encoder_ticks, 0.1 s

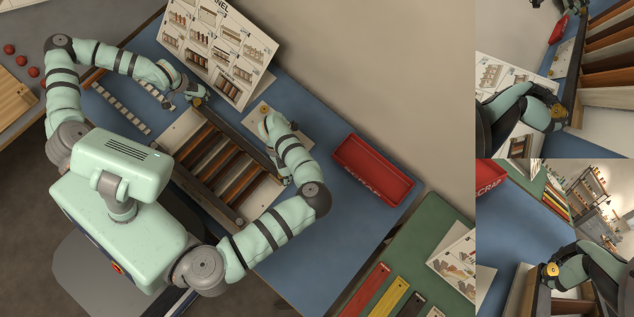R joints 98 40 -103 89 -122 122 -40, 459 -181 909, 0 0 -100, -45 -89 0, 20, tips 13 23 104, 20 56 105, 5 56 105. L joints 60 73 -66 120 75 -53 42, 458 185 907, -1 1 -100, -75 66 1, 20, tips 13 -23 104, 20 -56 105, 5 -54 104. Torso joints 259. Base. Camera 6 -306 2305, 27 18 -95, 67 -74 5
3157,2498,875,3059,662,3440,1593,20,13,23,104,20,56,105,5,56,105,2727,2873,1297,3413,2900,1444,2526,20,13,-23,104,20,-56,105,5,-54,104,259,0,0,2048

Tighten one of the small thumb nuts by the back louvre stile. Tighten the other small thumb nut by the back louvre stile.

3099,2503,949,2966,716,3504,1728,5,14,36,100,19,50,104,5,50,103,2752,2867,1284,3310,3237,1492,1977,5,13,-37,100,19,-48,103,5,-49,102,259,0,0,2048
